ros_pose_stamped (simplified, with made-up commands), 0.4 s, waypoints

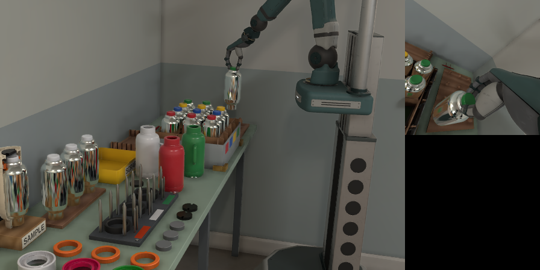R 420 -261 333, 1 -1 -100, 79 -61 2, 27, tips 15 24 124, 24 65 125, 7 67 125. Base. Camera 360 2149 689, 8 -96 -27, -100 -9 4
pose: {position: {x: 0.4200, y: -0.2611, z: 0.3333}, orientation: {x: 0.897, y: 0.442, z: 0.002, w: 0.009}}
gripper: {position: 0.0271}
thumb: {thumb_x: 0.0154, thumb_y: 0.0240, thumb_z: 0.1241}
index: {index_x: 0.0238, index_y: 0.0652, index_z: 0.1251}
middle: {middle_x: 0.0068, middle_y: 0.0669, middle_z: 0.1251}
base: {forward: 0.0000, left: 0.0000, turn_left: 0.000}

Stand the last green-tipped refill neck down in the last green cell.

pose: {position: {x: 0.4456, y: -0.1401, z: 0.3217}, orientation: {x: 0.830, y: 0.558, z: 0.003, w: 0.003}}
gripper: {position: 0.0130}
thumb: {thumb_x: 0.0172, thumb_y: 0.0416, thumb_z: 0.1192}
index: {index_x: 0.0225, index_y: 0.0564, index_z: 0.1224}
middle: {middle_x: 0.0064, middle_y: 0.0591, middle_z: 0.1222}
base: {forward: 0.0001, left: 0.0000, turn_left: 0.000}
